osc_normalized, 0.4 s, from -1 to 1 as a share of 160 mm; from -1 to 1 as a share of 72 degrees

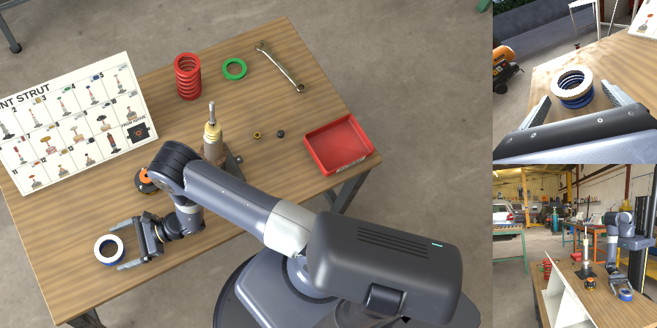R 465 322 21, 37 85 -38, 92 -40 0, 100. Base. Camera -39 360 1584, 28 -28 -92, -64 -77 4

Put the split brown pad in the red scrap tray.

[-0.150, -0.425, 0.277, -0.009, 0.005, -0.022, -1.00, 0.000, 0.000, 0.000]
